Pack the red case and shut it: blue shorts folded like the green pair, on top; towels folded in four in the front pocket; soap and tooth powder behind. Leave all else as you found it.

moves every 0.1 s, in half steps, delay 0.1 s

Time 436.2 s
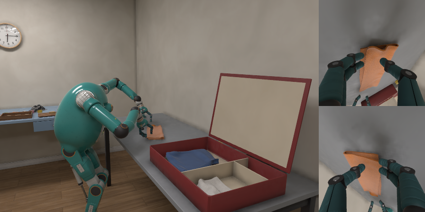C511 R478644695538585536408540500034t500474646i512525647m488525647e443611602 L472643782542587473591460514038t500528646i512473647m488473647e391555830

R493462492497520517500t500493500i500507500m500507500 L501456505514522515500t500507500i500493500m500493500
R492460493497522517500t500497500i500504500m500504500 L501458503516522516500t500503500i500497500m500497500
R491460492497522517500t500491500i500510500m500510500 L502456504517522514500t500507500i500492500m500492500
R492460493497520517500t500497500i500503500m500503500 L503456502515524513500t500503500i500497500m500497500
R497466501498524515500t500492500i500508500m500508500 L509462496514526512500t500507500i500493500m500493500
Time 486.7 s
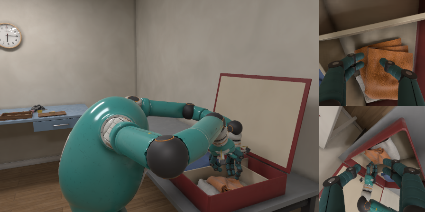C511 R568603462537582544407529524050t500466645i512533647m488533646e507558372 L593643517504600493518493402037t500528645i512474647m488474647e543575578

L500504500497502501500
L500514500t500501500
L500522500
L500524500
L500520500
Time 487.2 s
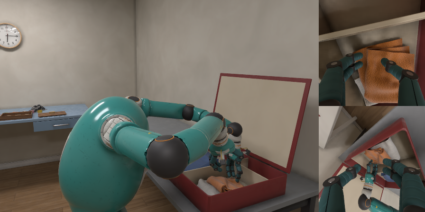C511 R568603462537582544407529524050t500466645i512533647m488533646e507558372 L593647517503600492517492402042t500530646i512471647m488471647e543578578

L500516500
L500512500
L500512500
L500510500
hold
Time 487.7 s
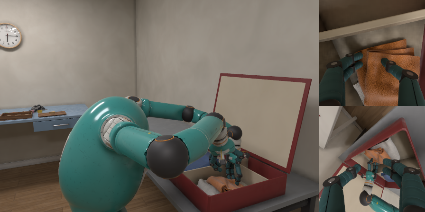C511 R568603462537582544407529524050t500466645i512533647m488533646e507558372 L593650517503600492517492402042t500530646i512471647m488471647e543579577

hold
L500502500503500499500
L501502498506500501500
L501502498507500504500
L501502498507500504500
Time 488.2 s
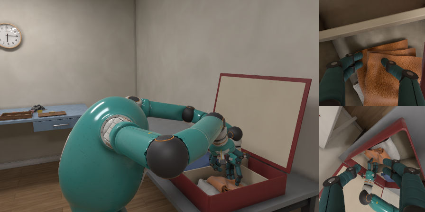C511 R568603462537582544407529524050t500466645i512533647m488533646e507558372 L593651517502600495517495402042t500530646i512471647m488471647e543579575

hold
L500502500
Lt500501500
Lt500497499i500503499m500502499
Lt500492499i500506499m500506499
Lt500488497i500509498m500509498
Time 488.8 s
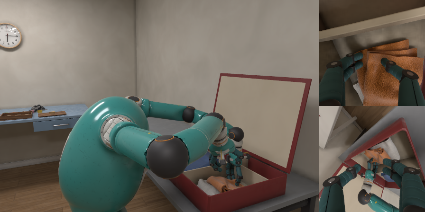C511 R568603462537582544407529524050t500466645i512533647m488533646e507558372 L593651516501600497517497401037t500528645i512474646m488473646e544579574

Lt500488497i500509498m500509498
Lt500488497i500510498m500509498
Lt500494499i500505500m500504500
Lt500498500
Lt500501501i500500501m500500501
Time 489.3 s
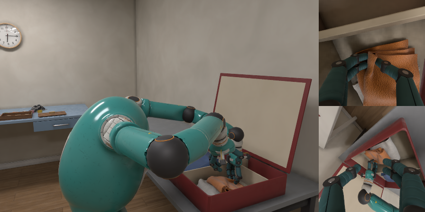C511 R568603462537582544407529524050t500466645i512533647m488533646e507558372 L593651517501600497517497401017t500516643i512483646m488483645e544579574

Lt500501501m500500501
Lt500503502i500498501m500498501
Lt500505502i500497501m500498501
Lt500505503m500498501
Lt500501501i500501500m500501500
Lt500492497i500508498m500507498
Lt500485494i500513496m500512496
hold
Lt500487495i500511496m500510497
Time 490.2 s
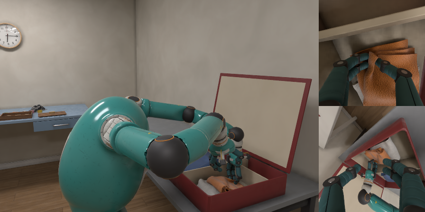C511 R568603462537582544407529524050t500466645i512533647m488533646e507558372 L593651517501600497517497401004t500510642i512489644m488488644e544579574

Lt500492497i500508498m500508498
Lt500488494i500511496m500511496
Lt500487494m500511496
Lt500483491i500515494m500514494
Lt500481490i500516493m500515493
Lm500516493
hold
Lt500481490
hold
hold
Li500517492
hold
Lm500517493
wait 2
L499492502502498501500t500480489
L499482502
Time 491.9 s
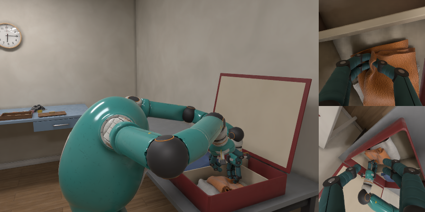C511 R568603462537582544407529524050t500466645i512533647m488533646e507558372 L593650517501600498517498402001t500509643i512491645m488490645e544579574

L501476503502498501500
L501476503
L499476502502498501500
L499478502503498502500
L500486507503494502500
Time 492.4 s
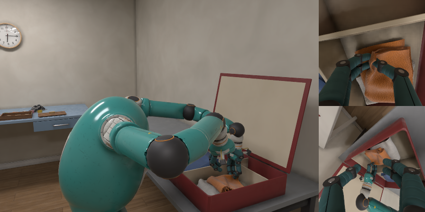C511 R568603462537582544407529524050t500466645i512533647m488533646e507558372 L593644518500600500519500402001t500508643i512491645m488490645e544575574

L500496512503490502500
L498502515503486502500
L497500517505486503500
L499500518506486501500
L500500516504486500500
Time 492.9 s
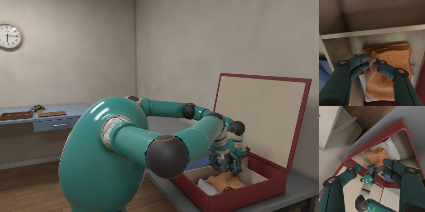C511 R568603462537582544407529524050t500466645i512533647m488533646e507558372 L593643522498600504530504405001t500508642i512491645m488490645e544574575

L499506509503492502500
L501512503505498503500
L500516500505500503500
L500514500503500502500
L500508500
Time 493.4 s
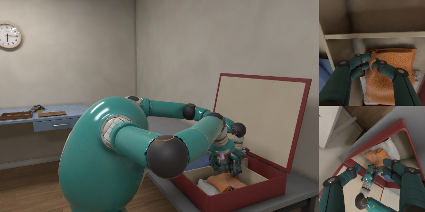C511 R568603462537582544407529524050t500466645i512533647m488533646e507558372 L593646523496600507534508406001t500508642i512491645m488490645e544575572

hold
hold
L499500502502500501500t500485492i500514494m500513494
L499498502503500502500t500487494i500512495m500512495
L498498503505500503500t500492496i500508497m500507497
Lt500502501i500499500m500499500
